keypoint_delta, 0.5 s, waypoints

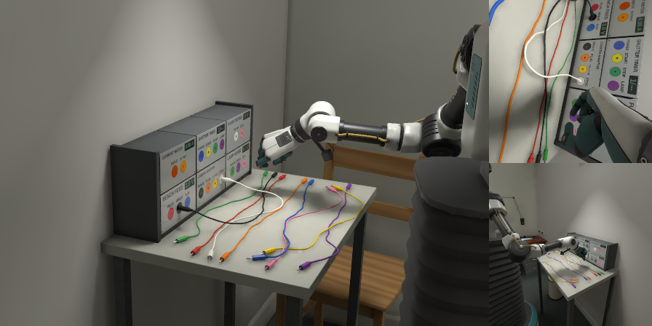R 85 542 1705, -22 71 67, -90 13 -43, 5, tips 17 32 107, 18 62 108, 6 43 74, -10 40 66, -21 39 60. Base. Camera 621, 1 30 95, 100 -2 0

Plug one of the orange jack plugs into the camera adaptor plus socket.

R528510570614512467601517496t500499500i500500500m500500500r500500500l501500499 B500500500
